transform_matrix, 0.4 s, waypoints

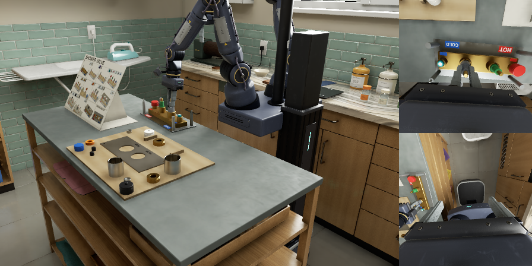R 371 70 346, 0 0 -100, 0 -100 0, 110. L 256 409 98, 1 10 -99, 100 -7 0, 17. Base. Camera -947 1272 563, 70 -60 -38, -65 -76 1
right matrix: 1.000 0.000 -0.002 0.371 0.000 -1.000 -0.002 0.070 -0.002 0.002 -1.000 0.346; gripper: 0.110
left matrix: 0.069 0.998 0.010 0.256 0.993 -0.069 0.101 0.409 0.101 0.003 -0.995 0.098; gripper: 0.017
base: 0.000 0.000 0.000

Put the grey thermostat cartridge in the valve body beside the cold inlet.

right matrix: 1.000 0.000 -0.002 0.371 0.000 -1.000 -0.001 0.070 -0.002 0.001 -1.000 0.346
left matrix: 0.068 0.998 0.009 0.256 0.993 -0.069 0.101 0.409 0.101 0.002 -0.995 0.087; gripper: 0.008
